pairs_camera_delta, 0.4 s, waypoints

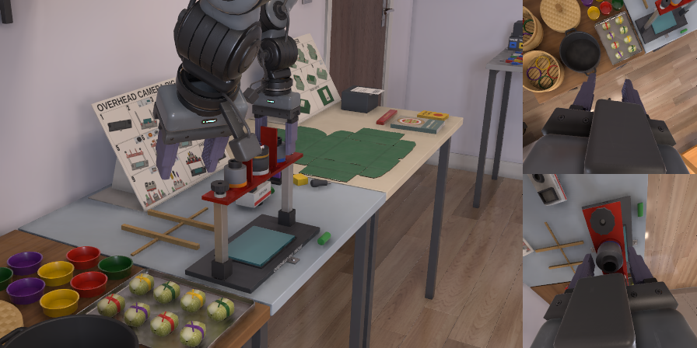R 32 -63 1501, -1 93 36, 87 18 -46, 62. L -93 -15 845, -24 59 77, 90 -15 40, 50. Base. Camera 1480, 0 -93 -35

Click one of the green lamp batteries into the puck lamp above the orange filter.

R: position x=+6 y=-51 z=-20 rotation rx=-2.5 ry=-0.4 rz=+1.0 grip=-33 | L: position x=+0 y=+0 z=+0 | base forward=+0 left=+0 turn_left=+0.0
